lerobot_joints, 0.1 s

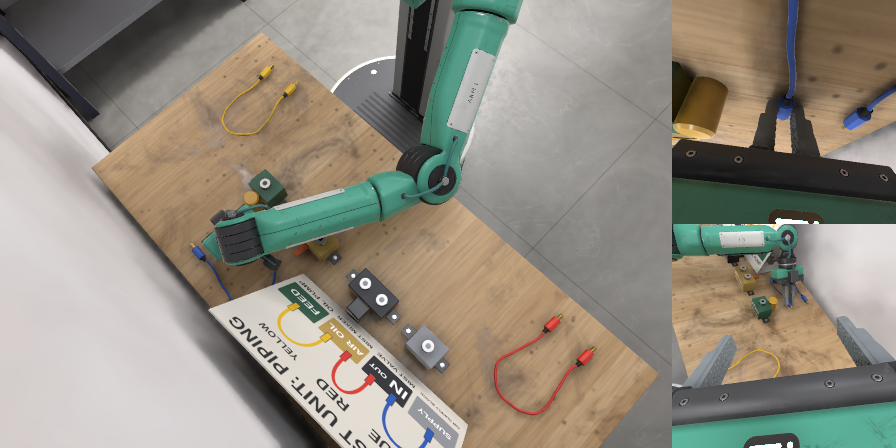R joints 54 39 -25 139 -110 82 -2, 479 -98 1181, 53 70 -48, 84 -37 39, 110. L joints 56 24 -41 66 -102 88 -64, 732 158 879, 0 -55 -84, 100 1 0, 15. Torso joints 620. Base. Camera 734 588 1797, -18 -28 -94, -72 69 -7
{"right_j1.pos": 54.3, "right_j2.pos": 38.6, "right_j3.pos": -24.6, "right_j4.pos": 138.6, "right_j5.pos": -109.8, "right_j6.pos": 82.2, "right_j7.pos": -2.5, "right_grip.pos": 100, "left_j1.pos": 56.2, "left_j2.pos": 24.1, "left_j3.pos": -41.4, "left_j4.pos": 65.7, "left_j5.pos": -102.2, "left_j6.pos": 88.3, "left_j7.pos": -63.7, "left_grip.pos": 14, "t1.pos": 620.4, "forward.pos": 0.0, "left.pos": 0.0, "turn_left.pos": 0.0}

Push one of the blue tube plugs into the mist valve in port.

{"right_j1.pos": 54.3, "right_j2.pos": 38.6, "right_j3.pos": -24.6, "right_j4.pos": 138.6, "right_j5.pos": -109.8, "right_j6.pos": 82.2, "right_j7.pos": -2.4, "right_grip.pos": 100, "left_j1.pos": 57.2, "left_j2.pos": 24.2, "left_j3.pos": -41.3, "left_j4.pos": 66.3, "left_j5.pos": -101.8, "left_j6.pos": 89.2, "left_j7.pos": -62.6, "left_grip.pos": 0, "t1.pos": 620.4, "forward.pos": 0.2, "left.pos": -0.3, "turn_left.pos": 0.0}
